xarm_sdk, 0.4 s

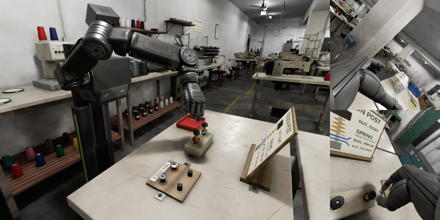R 653 -133 125, -1 0 -100, 70 -72 0, 6, tips 13 25 103, 13 51 103, 5 37 61, -8 34 55, -18 33 49. L 573 191 338, 85 -52 0, -52 -85 -2, 81, tips 13 10 103, 18 -89 104, 3 -90 105, -11 -90 102, -24 -88 86. Base. Camera 841 -642 348, -49 80 -34, 85 52 0
right.set_servo_cartesian([653.0, -133.4, 125.1, -179.8, 0.2, 44.1])
right.set_gripper_position(61)
right.move_thumb(13.2, 25.4, 102.7)
right.move_index(13.5, 51.0, 103.1)
right.move_middle(5.3, 36.6, 61.5)
right.move_ring(-8.3, 33.6, 54.7)
right.move_little(-18.2, 32.7, 49.4)
left.set_servo_cartesian([572.6, 190.9, 338.2, -77.4, -89.1, -134.1])
left.set_gripper_position(850)
left.move_thumb(12.7, 10.3, 103.3)
left.move_index(17.7, -89.0, 104.3)
left.move_middle(3.4, -89.5, 105.3)
left.move_ring(-10.5, -90.1, 102.1)
left.move_little(-23.6, -87.9, 85.7)
base.move(0.0, 0.0, 0.0)

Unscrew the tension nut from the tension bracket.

right.set_servo_cartesian([659.1, -135.1, 107.2, -180.0, 0.0, 44.2])
right.set_gripper_position(210)
right.move_thumb(12.6, 16.3, 104.4)
right.move_index(12.5, 60.9, 105.3)
right.move_middle(5.3, 36.1, 62.2)
right.move_ring(-8.3, 33.7, 55.9)
right.move_little(-17.7, 32.9, 49.7)
left.set_servo_cartesian([572.2, 190.9, 338.4, -75.3, -89.0, -136.2])
base.move(-0.1, -0.2, 0.0)
